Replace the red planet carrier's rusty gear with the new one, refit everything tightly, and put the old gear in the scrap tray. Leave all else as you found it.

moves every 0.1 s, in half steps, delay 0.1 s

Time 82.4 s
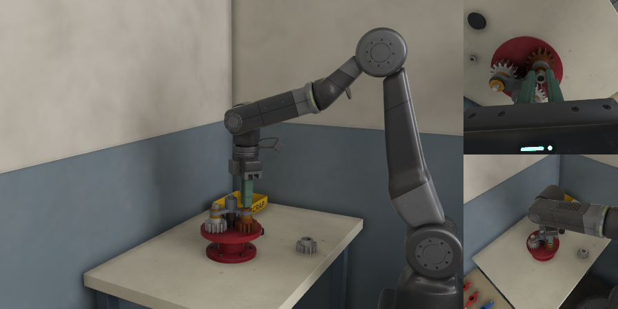C512 R508602554500600500556500417016e579503509

R502494499500394500500
R502494499500396500500
R502492499500396500500
R502492499500394500500
R502492499500394500500
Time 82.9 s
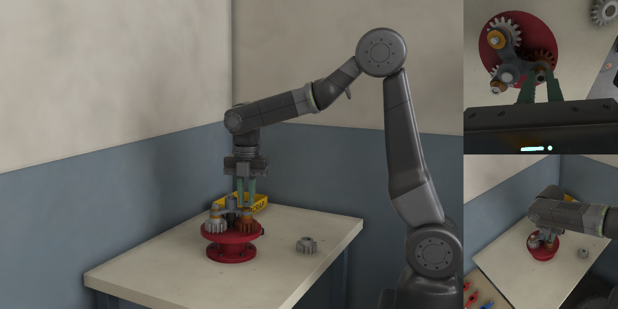C512 R508602554500600500600500494016e579503509

R502492499500402500500
R502498499500440500500
R501502497500480500500
R501500497
hold
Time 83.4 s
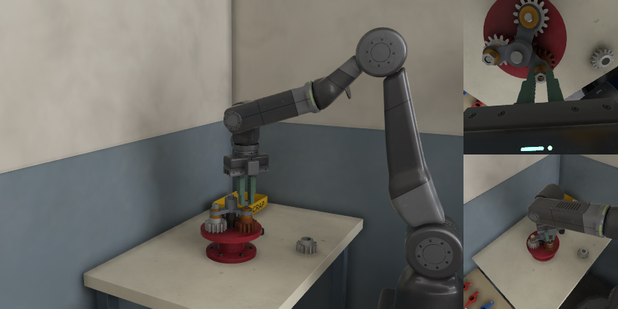C512 R508601554500600500592500540016e579503509

R502496499
R503486501500506500500
R506474505500518500500
R518466526500544500500
R532462551500570500500
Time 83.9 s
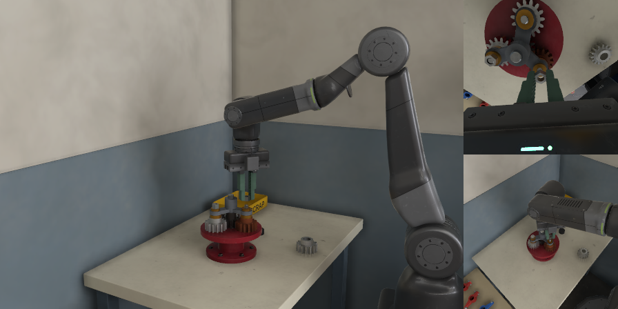C512 R509596556500600500597500524016e581502509

R546474574500578500500
R554490588502578499500
R558498593502580499500
R557502591500582500500
R551514583500590500500
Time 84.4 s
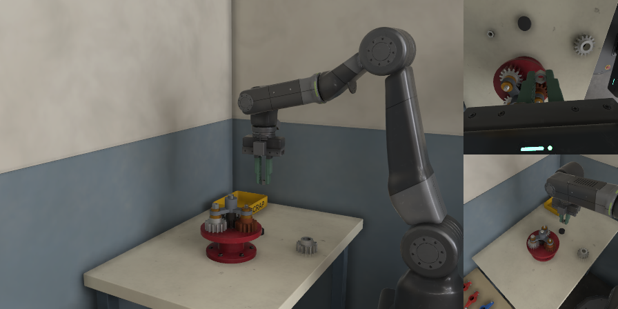C512 R523593580499600499586500449016e583503517

R545530572501596497500
R537554558501598497500
R528576544502596499500
R518594526502590499500
R510602514502582499500
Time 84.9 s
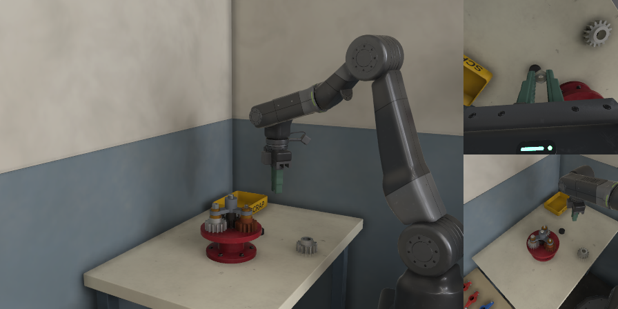C512 R532610595500600500512500401016e578507528

R504604505501578502500
R502598499501574502500
R501578497500556500500
R501554497500538500500
R501536497500520500500
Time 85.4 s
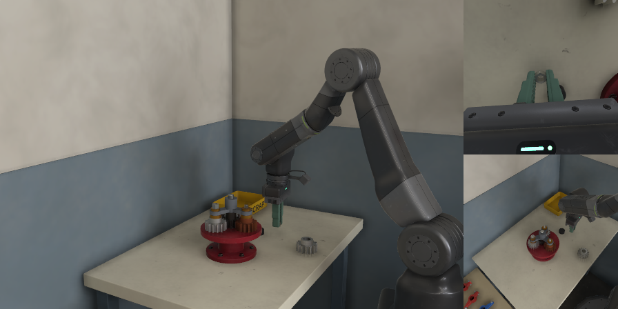C512 R533635596500600500454500411016e569514537

R501522497500506500512
R501510497
hold
hold
hold
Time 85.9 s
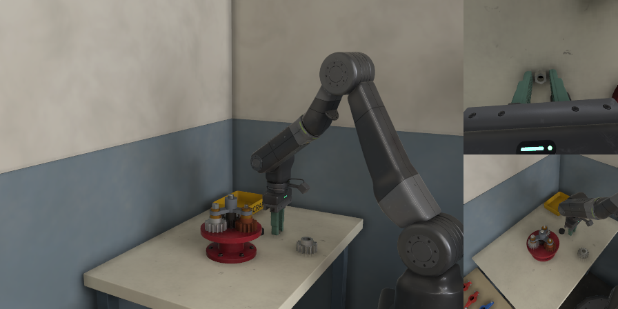C512 R533638596500600500451500413028e568515539

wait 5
R499498498
hold
hold
R501498497
hold
R501496497
R501484497
R501468497502506499500
R502440499502526499500
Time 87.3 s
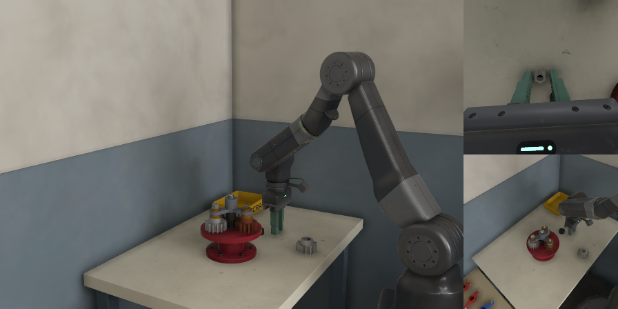C512 R533635596500600500451500413028e569514537

R501416497500544500500
R499400498501554502500
R496396495500558500500
R490396486500564500500
R478400477500570500500
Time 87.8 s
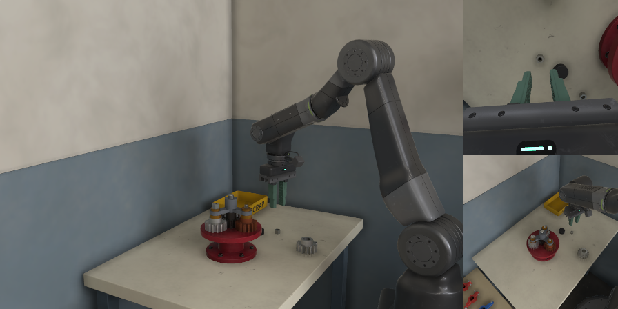C512 R531608595500600500414500450028e579507527

R461414462500580500500
R444434448500586500500
R432462435500582500500
R426486429500574500500
R423496427498568501500
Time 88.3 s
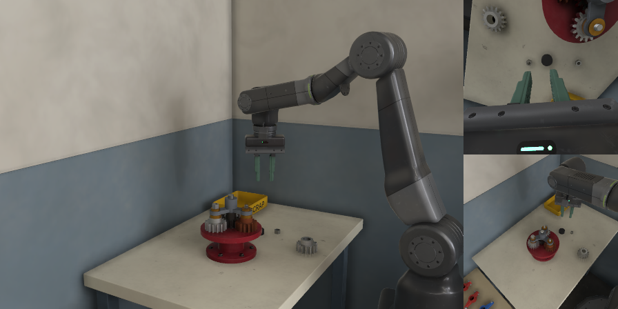C512 R518593582500600501401500516028e578505518

R423500427499564503500
R423500427501564502500
R423500427500562500500
R426500431500558500500
R435502438501552502500
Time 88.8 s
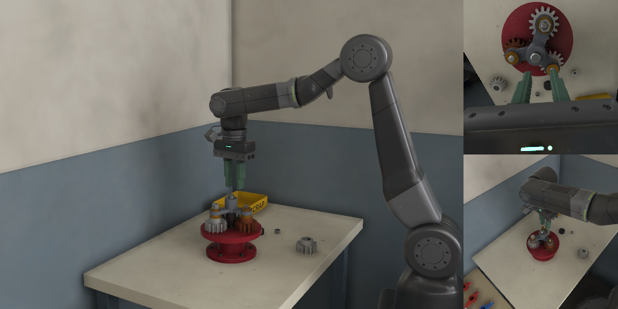C512 R496593562501600500428500570028e569507513

R457506457499540503500
R478508477499528503500
R491506492501514502500
R499502498500504500500
hold
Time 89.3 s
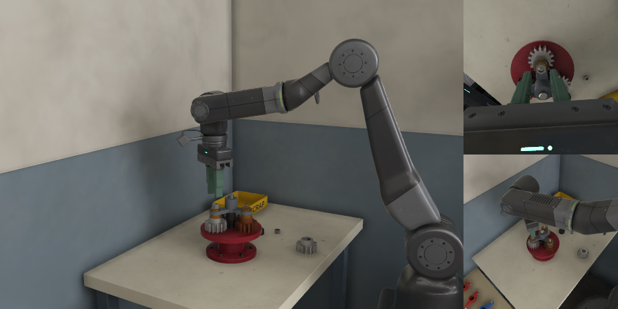C512 R487595554500600500451500587028e565508512

hold
hold
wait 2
R503498501
hold
hold
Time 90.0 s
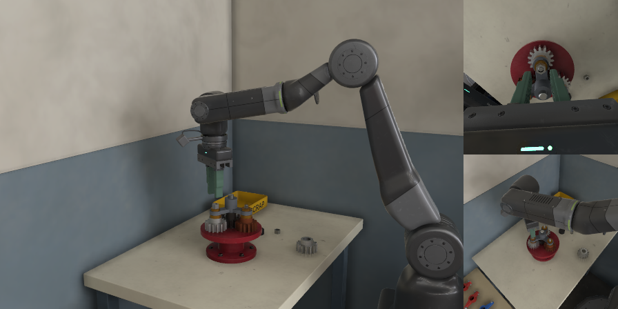C512 R487595554500600500451500587028e565508512

hold
R502508499
R502518499
R502526499
R504530499
R504526499
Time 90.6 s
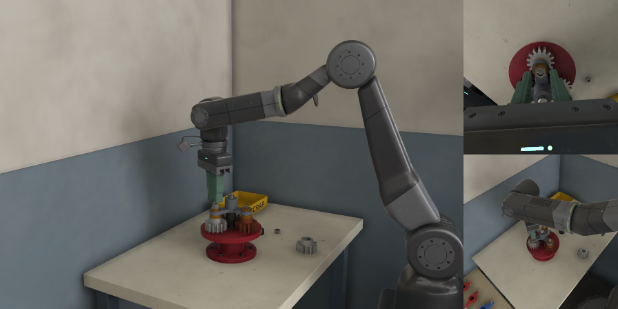C512 R487601554500600500451500587028e563509512

R502518499
hold
R502502499
R502500499500500500472
hold
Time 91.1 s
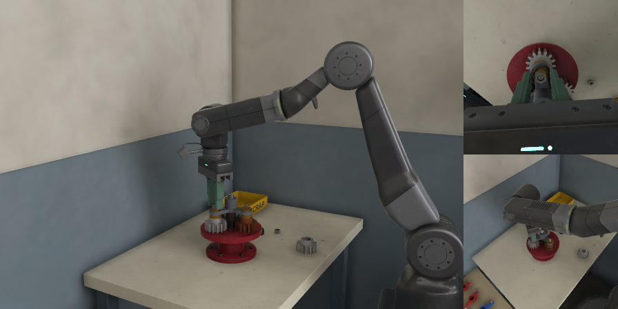C512 R487603554500600500451500587028e563510513

hold
hold
hold
hold
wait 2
R502498499501458502500
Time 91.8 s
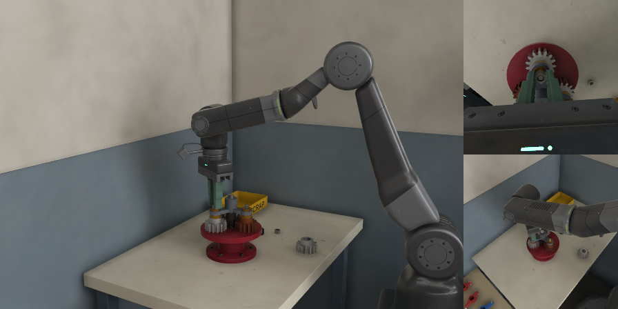C512 R487603554500600500447500585016e563510513

R502498499501414502500
R502498499500400500500
R502498499500400500500
R502498499500398500500
R502498499500398500500
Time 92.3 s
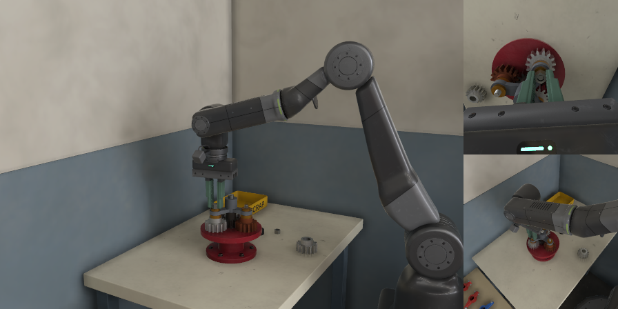C512 R487603554500600500401500515016e563510513

R502498499500400500500
R502498499500400500500
R502498499500398500500
R502498499500398500500
R502498499500400500500
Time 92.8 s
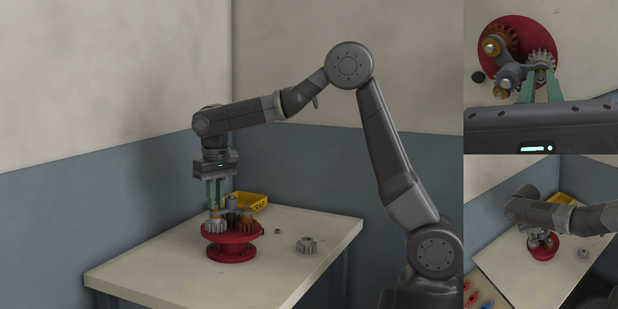C512 R487603554500600500432500427016e563510513

R502498499500400500500
R502498499500398500500
R502498499500398500500
R502498499500398500500
R502498499500400500500
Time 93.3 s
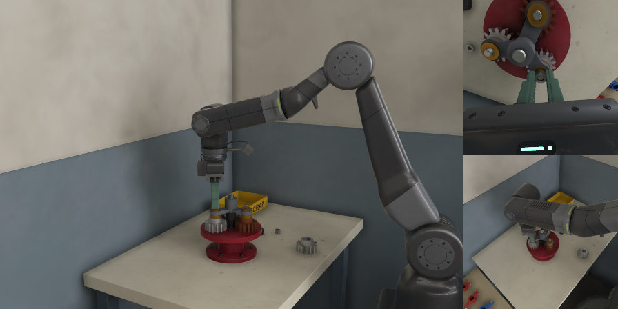C512 R487603554500600500532500405016e563510513

R502498499500400500500
R502498499500398500500
R502498499500398500500
R502498499500400500500
R502498499500400500500
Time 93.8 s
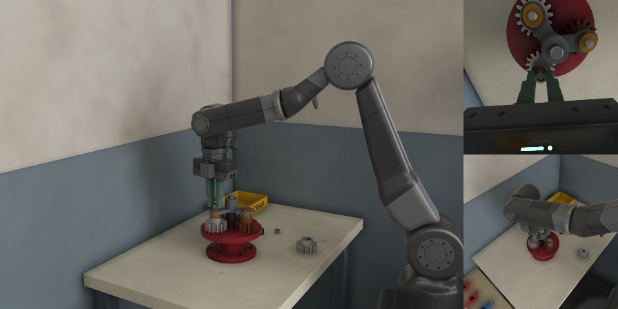C512 R487603554500600500596500472016e563510513

R502498499500398500500
R502498499500398500500
R502498499500398500500
R502498499500400500500
R502498499500406500500
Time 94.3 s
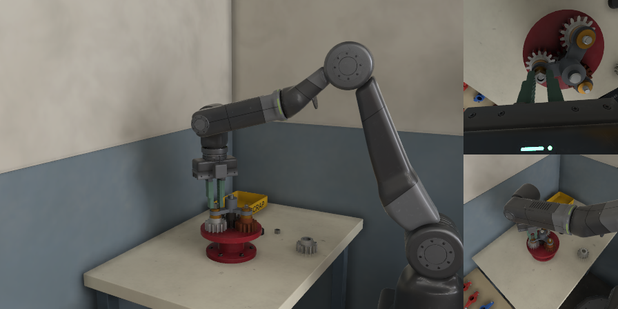C512 R487603554500600500577500563016e563510513

R502498499500442500500
R502498499500480500500
hold
hold
R502498499500500500510
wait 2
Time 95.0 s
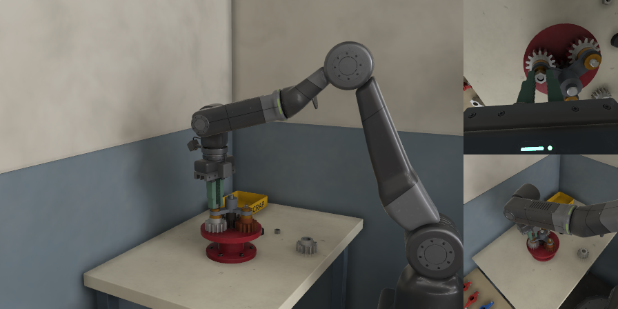C512 R487603554500600500565500576016e563510513

hold
R502498499500508500500
R502498499500546500500
R502498499500584500500
R502498499500602500500
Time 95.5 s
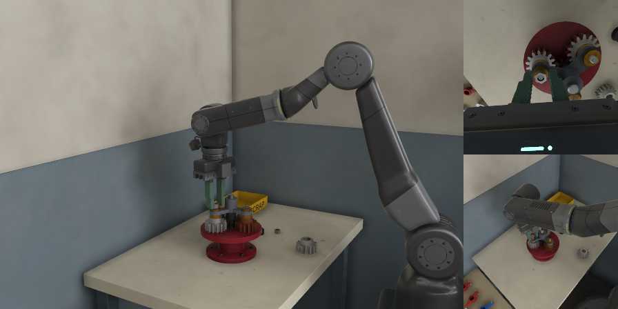C512 R487603554500600500581500558026e563510513

R502500499500604500500
R502500499500604500500
R502498499500604500500
R502498499502606499500
R502498499502606499500
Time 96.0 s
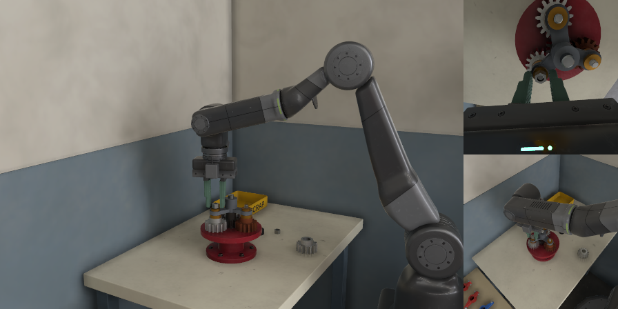C512 R487603554500600500593500463026e563510513

R502500499500604500500
R502498499501604502500
R502498499500604500500
R502498499500604500500
R500500500500606500500
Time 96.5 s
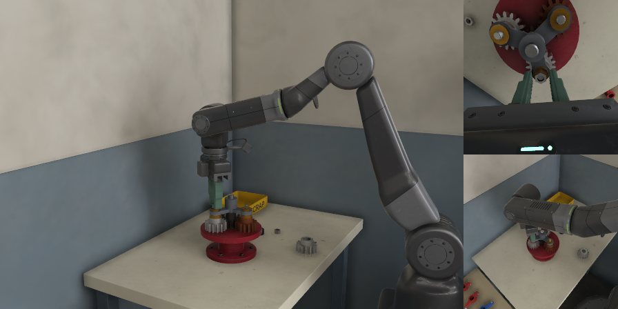C512 R487603554500600500518500402026e563510513

R501498497500604500500
R502498499500604500500
R502498499501604502500
R502500499501604502500
R502500499500606500500
